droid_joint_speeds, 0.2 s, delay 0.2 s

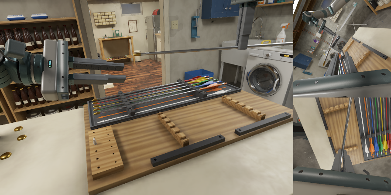R joints 124 65 -99 109 -70 107 -10, 498 -414 284, 0 -1 -100, 82 -58 0, 7. L joints 66 33 -53 97 -52 59 -99, 587 -28 260, -19 -96 -22, -64 29 -71, 24. Torso joints 711. Base. Camera 202 128 373, 78 -47 -42, -54 -84 -7

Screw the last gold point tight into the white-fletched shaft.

[0.12, 0.00, -0.15, 0.02, 0.03, -0.10, 1.53, 1.00, 0.56, 0.01, -0.62, -0.09, -0.23, 0.26, 1.62, 0.80, 0.001, 0.000, 0.000, 0.00]
